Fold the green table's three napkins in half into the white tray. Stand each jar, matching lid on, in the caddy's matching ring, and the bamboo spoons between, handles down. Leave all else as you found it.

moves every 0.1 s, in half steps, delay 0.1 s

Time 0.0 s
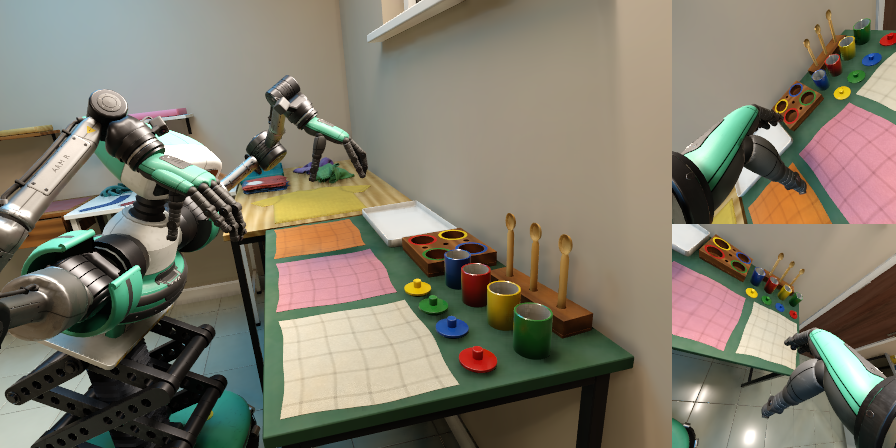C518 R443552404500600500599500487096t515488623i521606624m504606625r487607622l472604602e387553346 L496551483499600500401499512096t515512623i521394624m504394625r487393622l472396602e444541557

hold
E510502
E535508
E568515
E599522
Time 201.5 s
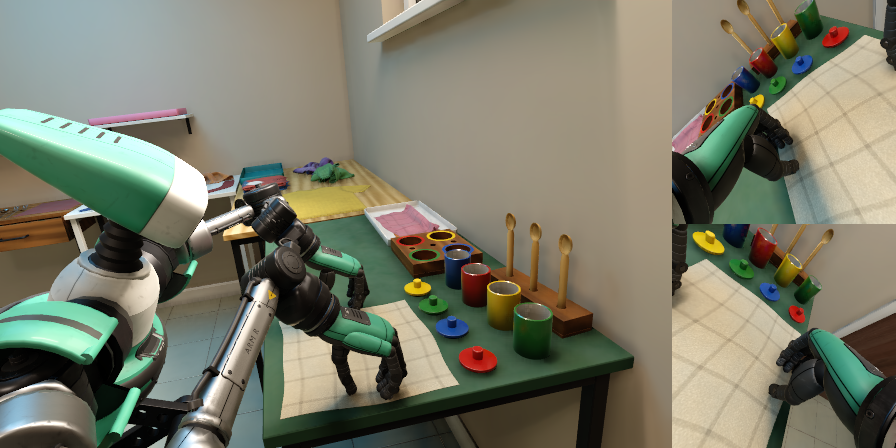C518 R504602368503600501599497516026t515516625i521559625m504556625r487556622l472557609e456573284 L495603418501600499401501484024t515484625i521446626m504444625r488443621l473441610e449567497

Ri500495500m500495500r500495500l500495500 L504510502i500506498m500505499r500505500l500506500
Ri500495500m500494500r500494500l500495500 Lm500505500r500505500l500506500
Ri500495500m500495500 Lt500488498m500501499r500506500
Ri500495499 Lt501478496i499505498m500502498
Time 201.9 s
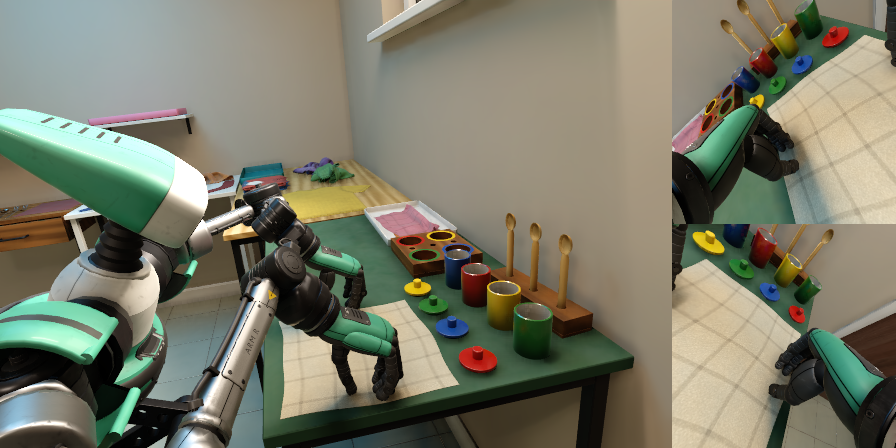C518 R504602369503600501599496516020t515516625i521553626m504550626r487550622l472551609e456573284 L495603418501600499401501484016t515483625i521453624m504450625r488448622l472449610e449567497

Rt500510499i500497499 Lt500490499i500499501m500501500
Rt500517498i500496499m500498499 Lt501482497i500501499m500503499
Rt500510499i500499500m500500499 Lt500495500i501497501m500499501
Rt500516498i500498499m500499499 L506508502t501491499m500499500
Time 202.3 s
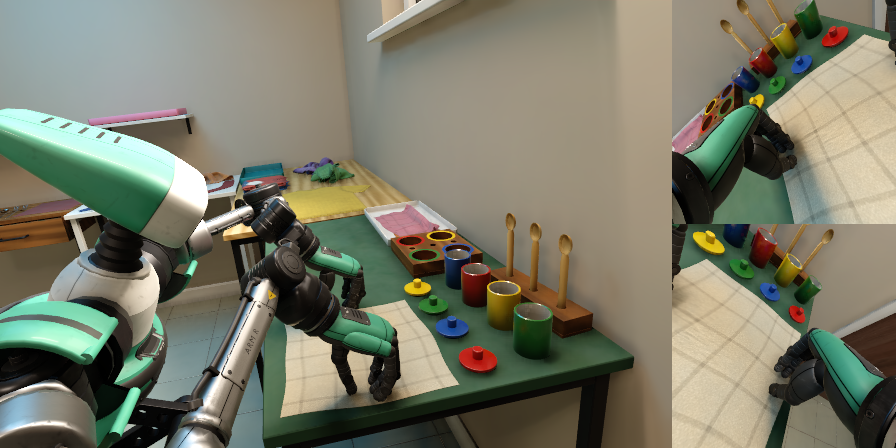C518 R504602369503600501599497516015t515517625i521549625m504546625r487548622l472549609e456573284 L495603418501600499401501484008t515476624i521454624m504452625r488453622l473451610e449567497

Rt501524495i499493497m501497498 Lt501482496i499503499m500501499
Rt500512499i499500500m501500500 Lt502473492i498509496m500505498
Rt501517496i499497499m500498499r500499500 Lt503471490i498511495m501506497
Rt502520494i499493497m500497499 Lt503478492
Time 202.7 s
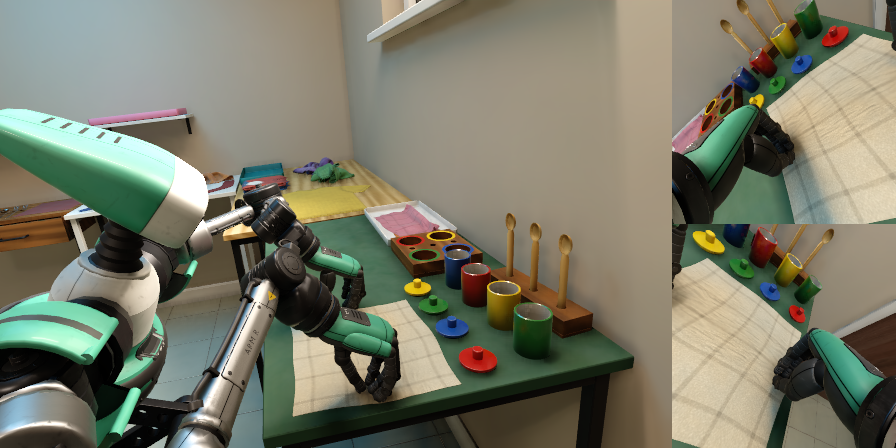C518 R504603368504600501599496516000t515532623i520544623m505544624r487548622l472549609e456574284 L495604418502600500401501484000t515466623i520456623m504454623r488453622l473451610e449567497

Rt503525491i499489495m500495498 L504504502501500498500i499511495m500503499
Ri499489495 Lm500504499
Ri499488494 Lt503481493m500505499
Rt503520492m501497498 Lt503481492
